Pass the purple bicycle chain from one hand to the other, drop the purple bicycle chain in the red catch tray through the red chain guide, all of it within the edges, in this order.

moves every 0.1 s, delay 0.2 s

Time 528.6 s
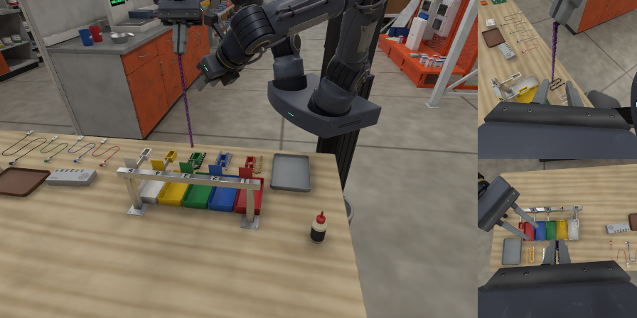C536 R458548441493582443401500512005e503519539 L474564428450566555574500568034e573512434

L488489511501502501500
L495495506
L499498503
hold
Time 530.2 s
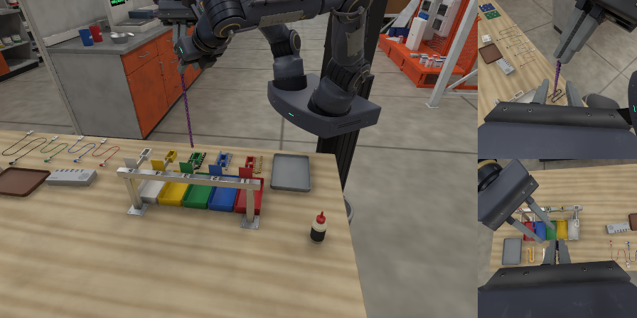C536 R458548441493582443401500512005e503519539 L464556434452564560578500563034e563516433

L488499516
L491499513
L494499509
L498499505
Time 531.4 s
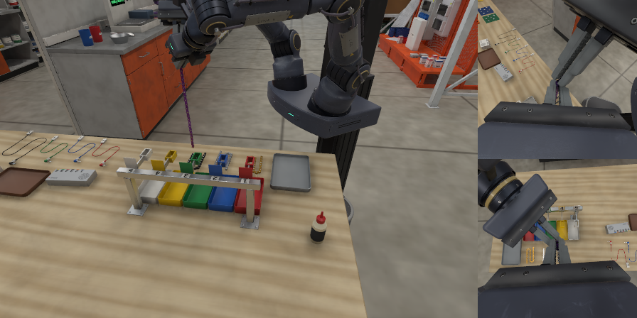C536 R458548441493582443401500512005e503519539 L457556442452564560578500562006e559516435

hold
hold
hold
R501499502500500500525
hold
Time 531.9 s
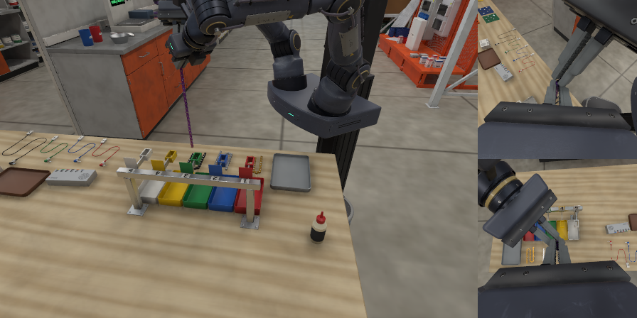C536 R458548441493582443401500512005e503519539 L457556442452564560578500562006e559516435

hold
hold
hold
R502499502
R502498506
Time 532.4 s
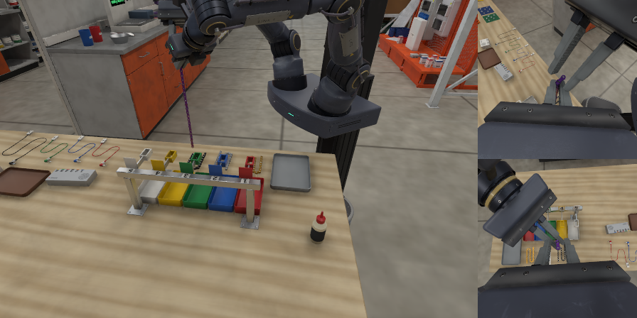C536 R458548441493582443401500512030e503519540 L457557442452564560578500563006e559516435

R503496511 L501498502500499499500
R503493519 L502497501499498499500
R504492526 L503496499499496499500
R505492532 L505494497499492499500
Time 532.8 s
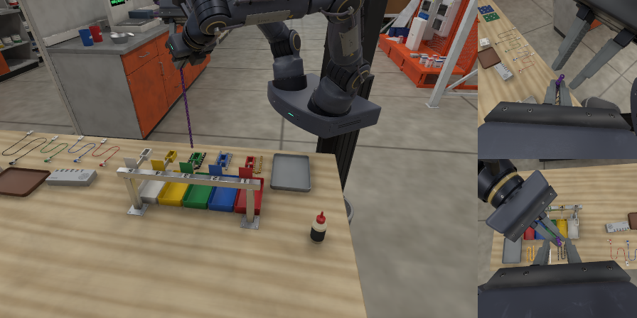C536 R459547444493582443401500512030e503517542 L457556442452564560577500563006e559516435

R505494536 L507493494498489499500
R505496537 L509491493497486498500
R505498537 L510489491497483497500
R505499528 L512487489497480496500
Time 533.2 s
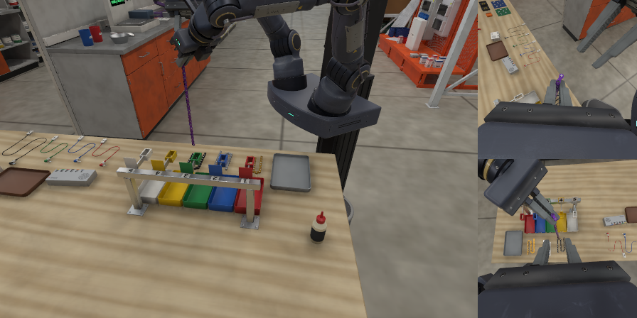C536 R461545458493582443401500512030e505509556 L459554440445566551568500573006e564512438

R503499518 L514486487497477495500
R502500509 L515485485497476495500
L516485485498475495500
L516485484498474494500
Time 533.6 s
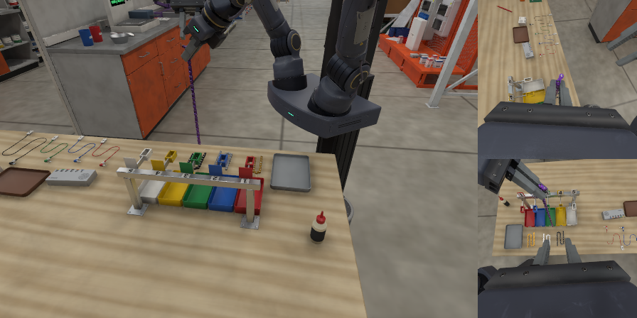C536 R462545468493582443401500512030e508505567 L465549434437572529541500591006e574504444

L516485484498475494500
L517486485499474494500
L518488484500473494500
L518490484501474494500
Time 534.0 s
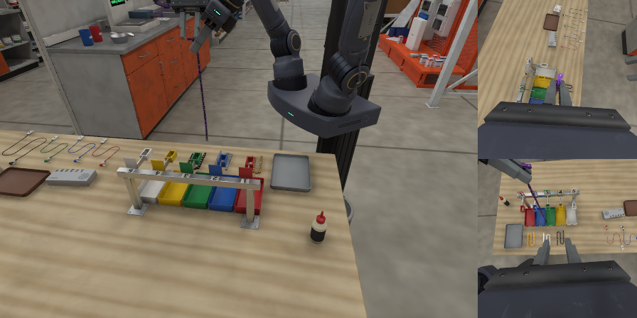C536 R462545468493582443401500512030e508504568 L471542427437578502503500600006e581499452

L519492483502474494500
L520494482502474494500
L520495482502474494500
L521497482503474494500
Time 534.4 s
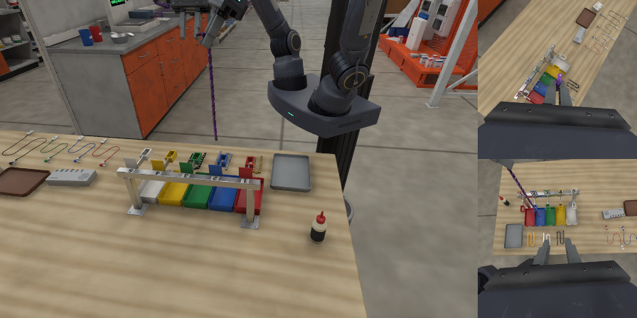C536 R462545468493582443401500512030e508505568 L480539419449583480463500593006e584497455

L521499483503474495500
L522499482504474496500
L522499482504475496500
L522500483505475496500
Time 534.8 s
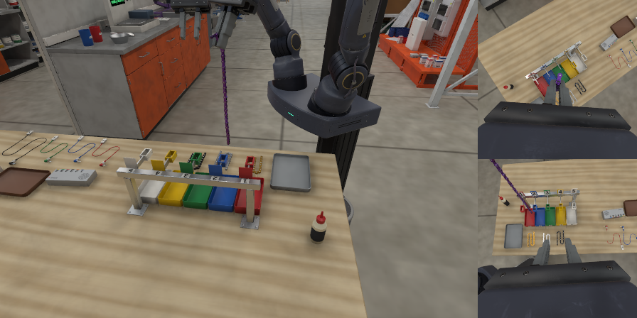C536 R462545468493582443401500512030e508505568 L489538411466588467430500572006e582497457

L521500485505476497500
L519500486504479498500
L516500488503482498500
L513499490503485499500
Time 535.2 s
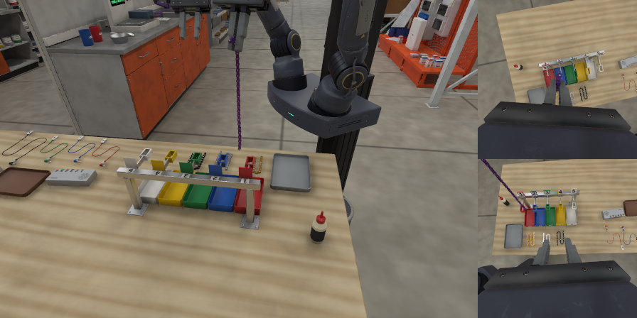C536 R462545468493582443401500512030e508505568 L498538403484592465409499541006e578498457

L511499493503488499500
L509499495502492499500
L506499497501495500500
L504499499500497500500
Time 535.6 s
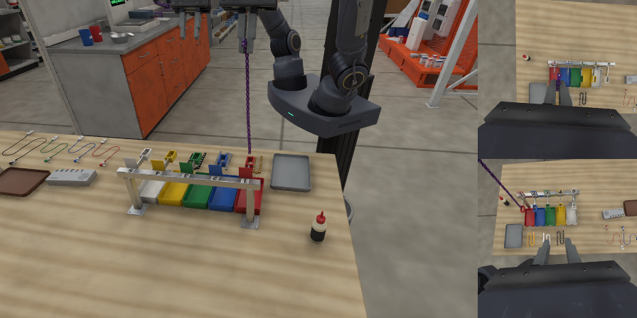C536 R462545468493582443401500512030e508504568 L503538398493594466402500521006e575499456

L502499500500498500500
hold
hold
hold
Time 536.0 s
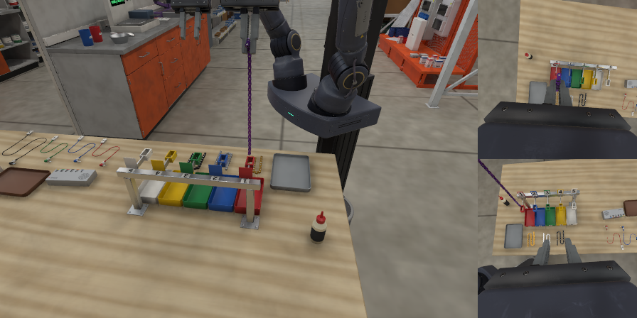C536 R462545468493582443401500512030e508504568 L504538397494594467401500516006e574499456

hold
hold
hold
hold
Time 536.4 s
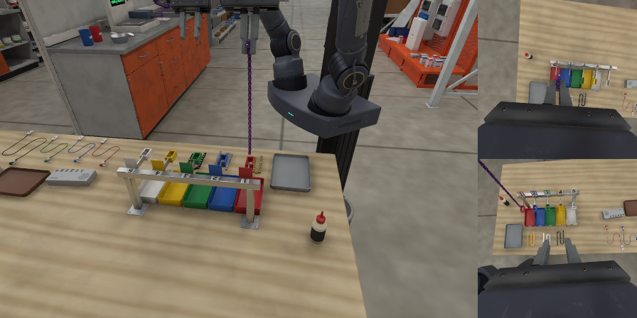C536 R462545468493582443401500512030e508504568 L504538397494594467401500516006e574499456

hold
L501503501
L501507501
L501514500
L501520500
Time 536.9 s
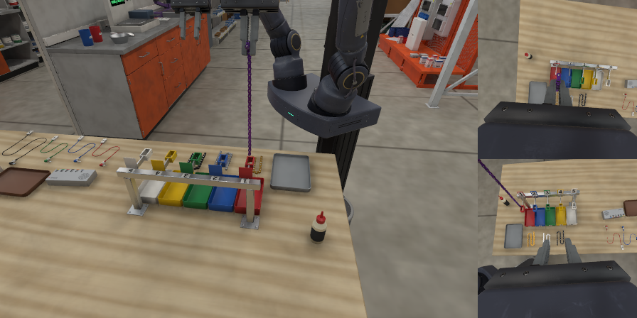C536 R462545468493582443401500512030e508504568 L504539397494594467401500516006e574499456

L501525500
L501527501
L501532501
L501537501
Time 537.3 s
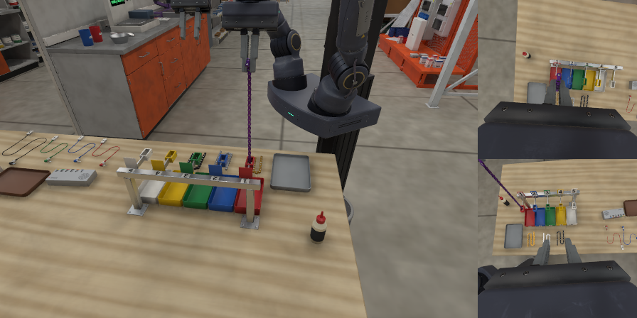C536 R462545468493582443401500512030e508504568 L504549397494594467401500516006e575499455

L501539501
L501541502
L500540502
L501541501
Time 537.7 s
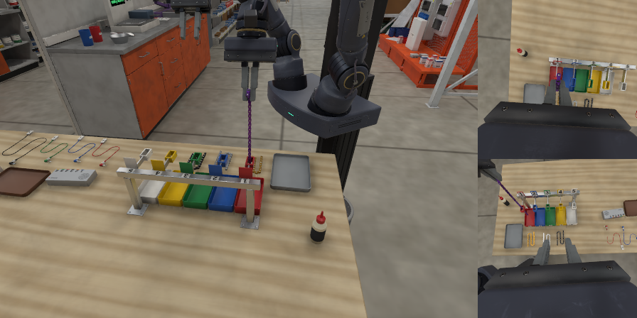C536 R462545468493582443401500512030e508505568 L504566397495594467401500516006e575499455

L501542501
L501541501
L501539501
L501538501
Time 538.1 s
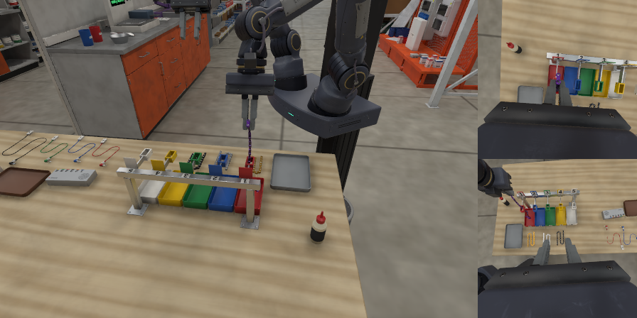C536 R462545468493582443401500512030e508505568 L504585397494594467401500517006e571501453

L501533502
L501527502
L501518501
L501510501
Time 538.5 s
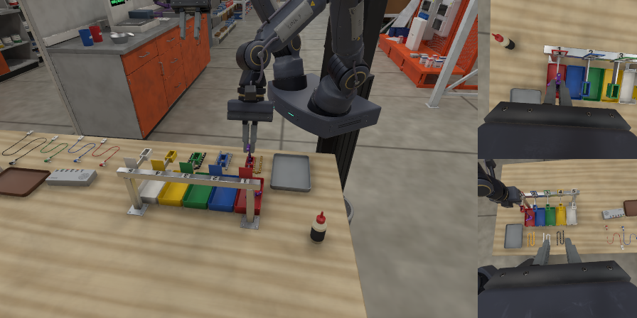C536 R462545468493582443401500512030e508504568 L504601397494594467401500516006e565504451

L501503501
hold
hold
hold
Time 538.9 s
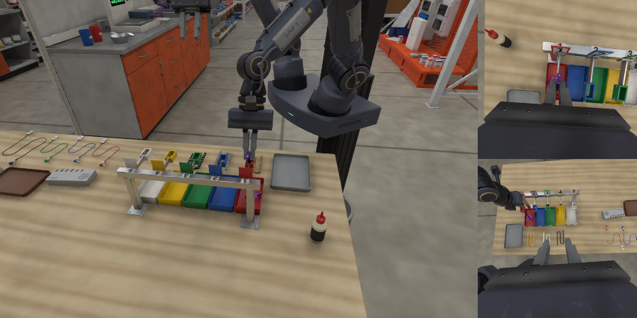C536 R462545468493582443401500512030e508504568 L504606397494594467401500516006e562505450

L500499501
hold
hold
hold
hold
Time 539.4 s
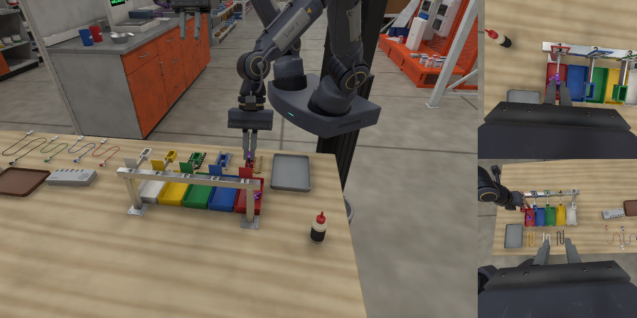C536 R462545468493582443401500512030e508504568 L504606397494594467401500517006e562505450

hold
hold
hold
hold
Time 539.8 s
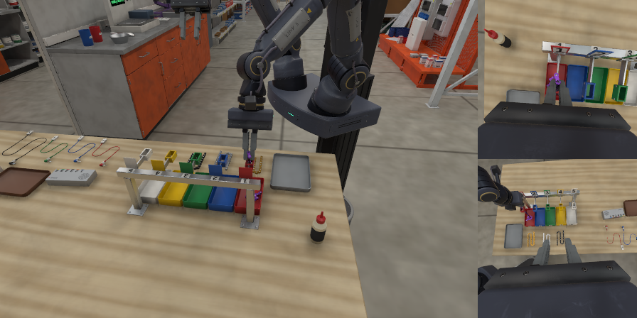C536 R462545468493582443401500512030e508504568 L504606397494594467401500517006e562505450

hold
L501499501500500500528
hold
hold
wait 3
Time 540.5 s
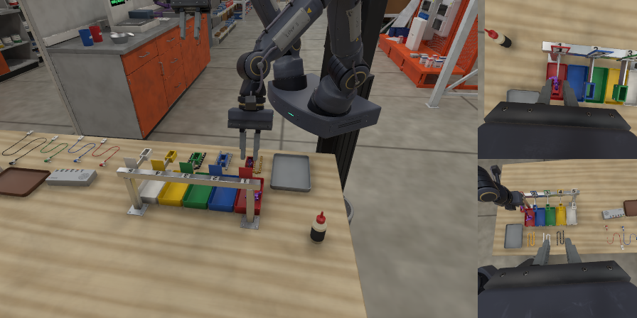C536 R462545468493582443401500512030e508504568 L504606397494594467401500517029e562505450

L501496504
L503493509
L509491519503500499500
L516492527506500499500
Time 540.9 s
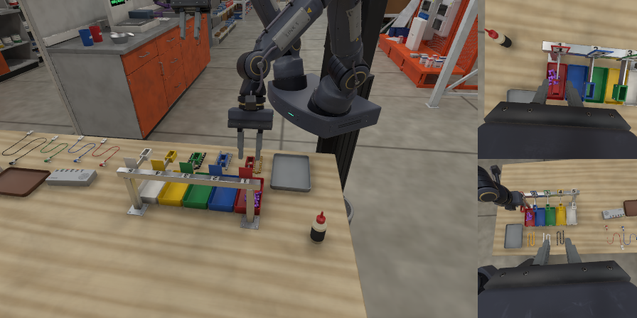C536 R462545468493582443401500512030e508504568 L504605398494594467401500516034e562505451

L522496534508500499500
L524503535509499498482
L520513524508499498500
L513523512506500499500
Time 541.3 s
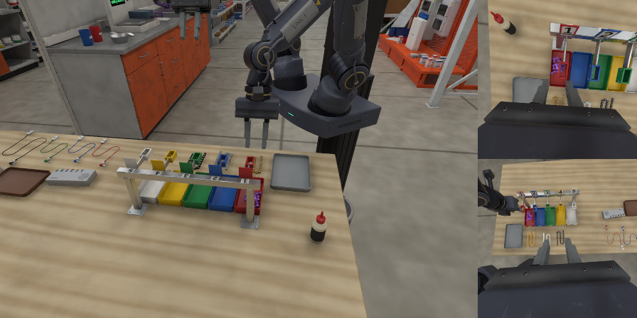C536 R462545468493582443401500512030e508504568 L510603408495596474401500517034e570501453

L506532499
L500537492501500500500
L499537490
L499531492
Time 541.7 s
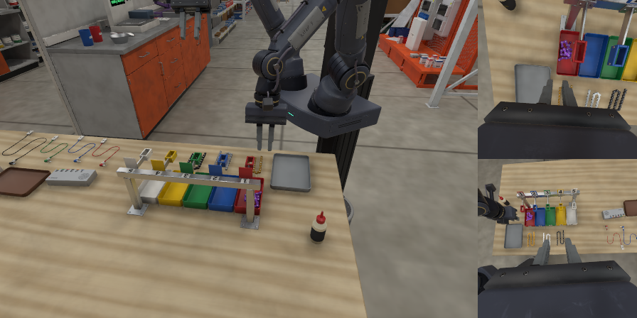C536 R462545468493582443401500512030e508505568 L516612414497598483401500516016e569502451

L500522495
L500512497
L501505499
hold
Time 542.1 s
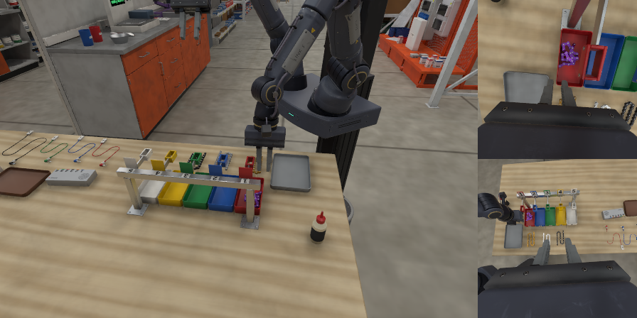C536 R462545468493582443401500512030e508504568 L515626410497599483401500516016e560508447

hold
hold
L500504501
L500509501
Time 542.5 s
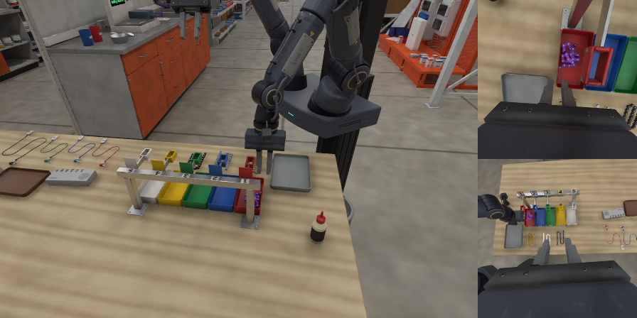C536 R462545468493582443401500512030e508504568 L515628410497598483401500516016e559509446

L500516500
L500521500500501500500
L501521500
L500516501
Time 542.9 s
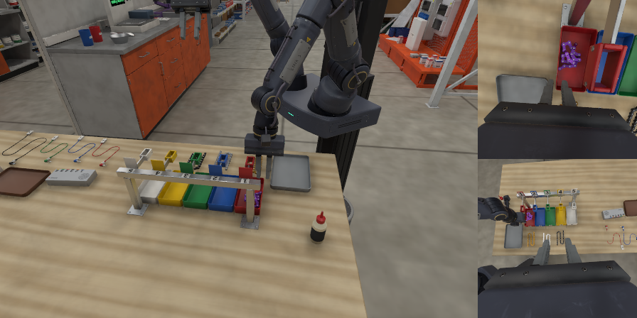C536 R462545468493582443401500512030e508504568 L515634410497599483401500516016e556511445

L500510501
L501505501
L501501500
hold
